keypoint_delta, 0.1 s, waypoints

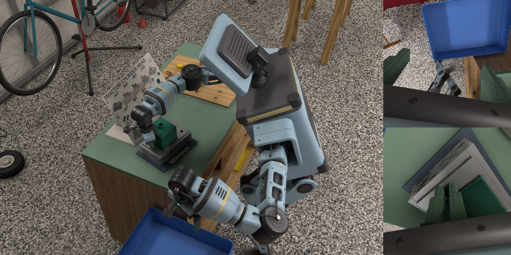R -236 1298 1204, 8 99 9, -35 -6 93, 9. L -62 1142 714, 0 100 0, -66 0 75, 110. Base. Camera 1399, -3 70 71, 100 4 0

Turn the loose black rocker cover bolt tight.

R500500500495500507505500492 L501500500497499500497501500 B500500500
